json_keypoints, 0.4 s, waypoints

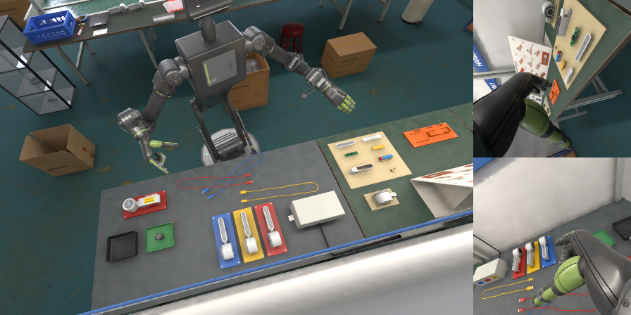R 408 -377 314, 51 69 -52, 75 -65 -12, 72, tips 15 -12 123, 15 105 124, 6 44 75, -10 40 66, -21 39 59. L 450 493 165, 6 73 -68, -100 9 1, 96, tips 15 12 123, 21 -106 124, 4 -106 125, -13 -107 122, -28 -104 102. Base. Camera 921 -298 1043, -46 17 -87, 47 88 -7
{"right": {"points": [347.4, -460.0, 375.7, 373.9, -347.6, 319.4, 442.8, -407.0, 308.0], "thumb": [15.1, -12.3, 123.0], "index": [15.1, 105.2, 123.8], "middle": [6.0, 43.7, 74.6], "ring": [-9.8, 39.7, 66.2], "little": [-21.2, 39.2, 59.4]}, "left": {"points": [442.5, 405.0, 246.0, 392.1, 498.3, 165.2, 507.6, 487.7, 164.2], "thumb": [15.1, 12.0, 123.1], "index": [21.1, -105.6, 124.2], "middle": [4.0, -106.2, 125.3], "ring": [-12.6, -106.9, 121.5], "little": [-28.1, -104.4, 102.2]}, "base": [0.0, 0.0, 0.000]}

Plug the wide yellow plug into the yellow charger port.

{"right": {"points": [395.7, -431.0, 303.8, 404.0, -351.4, 203.4, 474.4, -409.7, 204.5], "thumb": [14.9, -12.0, 123.1], "index": [15.9, 105.6, 124.2], "middle": [6.1, 44.0, 74.8], "ring": [-9.8, 39.7, 66.0], "little": [-20.5, 38.3, 59.7]}, "left": {"points": [442.6, 405.2, 245.8, 392.2, 498.5, 165.0, 507.7, 487.9, 164.0]}}
